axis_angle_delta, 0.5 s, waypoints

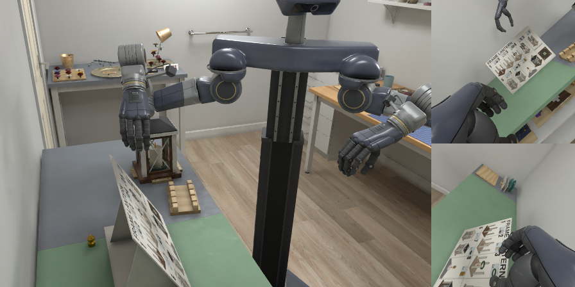R 425 -383 1213, 4 3 -100, 94 32 5, 39, tips 15 20 125, 21 74 125, 4 74 125, -12 75 122, -28 77 109. L 412 163 1183, 6 -20 -98, -33 92 -21, 44, tips 15 -17 124, 21 -77 125, 4 -76 125, -13 -77 121, -28 -79 109. Base. Camera 1323 -63 1647, -90 -13 -42, -15 99 2

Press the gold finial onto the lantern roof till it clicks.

right position: 0.5 -11.9 -1.7; rotation: -0.13 -0.11 0.99 6.3; gripper: 4.0; thumb: 0.0 0.0 0.0; index: 0.0 0.0 0.0; middle: 0.0 0.0 0.0; ring: 0.0 0.0 0.0; little: 0.0 0.0 0.0
left position: 0.0 0.0 0.0; rotation: -0.40 -0.92 -0.06 0.1; gripper: 4.4; thumb: 0.0 0.0 0.0; index: 0.0 0.0 0.0; middle: 0.0 0.0 0.0; little: 0.0 0.0 0.0
base: 0.0 0.0 0.0
